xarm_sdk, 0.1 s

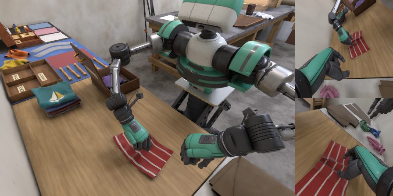R 489 53 48, -7 -2 -100, -7 100 -1, 31, tips 15 15 124, 15 78 125, 6 44 75, -10 40 66, -21 39 60. L 470 273 183, 9 0 -100, -34 94 -3, 19, tips 15 -23 125, 15 -71 126, 7 -44 74, -10 -40 66, -21 -39 59. Base. Camera 749 384 641, -51 -59 -63, -75 66 0
right.set_servo_cartesian([488.7, 52.8, 48.2, -179.2, -4.3, -175.9])
right.set_gripper_position(272)
right.move_thumb(15.0, 15.2, 124.5)
right.move_index(15.2, 78.2, 125.1)
right.move_middle(6.4, 43.8, 74.5)
right.move_ring(-9.8, 40.4, 66.1)
right.move_little(-21.1, 38.9, 59.7)
left.set_servo_cartesian([469.7, 273.4, 183.2, -178.4, 4.7, -160.2])
left.set_gripper_position(171)
left.move_thumb(15.0, -22.9, 124.7)
left.move_index(15.4, -70.7, 125.6)
left.move_middle(6.5, -43.6, 74.4)
left.move_ring(-9.6, -40.4, 66.0)
left.move_little(-21.3, -38.7, 59.2)
base.move(0.0, 0.0, 0.0)

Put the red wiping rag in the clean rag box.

right.set_servo_cartesian([488.9, 52.9, 45.3, -179.2, -4.3, -175.9])
right.set_gripper_position(280)
right.move_thumb(15.0, 15.4, 124.7)
right.move_index(15.3, 78.5, 125.0)
right.move_middle(6.5, 43.8, 74.7)
right.move_ring(-9.7, 40.5, 66.5)
right.move_little(-20.6, 39.0, 59.4)
left.set_servo_cartesian([469.7, 273.3, 183.2, -178.4, 4.7, -160.2])
left.set_gripper_position(173)
left.move_thumb(15.2, -23.0, 124.7)
left.move_index(15.3, -70.8, 125.6)
left.move_middle(6.5, -43.5, 74.4)
left.move_ring(-9.7, -40.5, 65.9)
left.move_little(-21.1, -38.7, 59.3)
base.move(-0.1, -0.1, 0.0)
